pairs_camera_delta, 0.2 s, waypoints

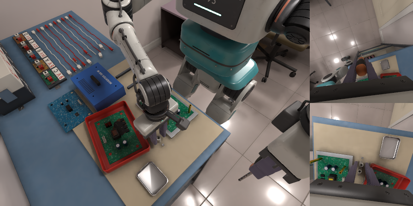R 12 118 612, 5 57 82, -74 57 -35, 30. L 213 122 342, 5 57 82, -85 46 -26, 29. Base. Camera 614, -5 -57 -82

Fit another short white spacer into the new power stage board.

R: position x=+1 y=+7 z=+10 rotation rx=+0.3 ry=+0.2 rz=+0.2 | L: position x=+0 y=-1 z=+0 rotation rx=-0.1 ry=+0.4 rz=-0.2 grip=-29 | base forward=+0 left=+0 turn_left=+0.0
